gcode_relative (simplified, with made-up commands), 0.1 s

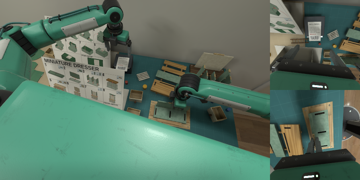R 414 -102 98, 1 -1 -100, -99 -11 -1, 5. L 557 260 232, 0 0 -100, 0 -100 0, 110. Base. Camera 116 21 724, 44 15 -89, 32 -95 0

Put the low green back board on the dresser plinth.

T1 G91 G1 X-0.4 Y-0.1 Z-0.4 A0.0 B0.0 C0.0 S26.2
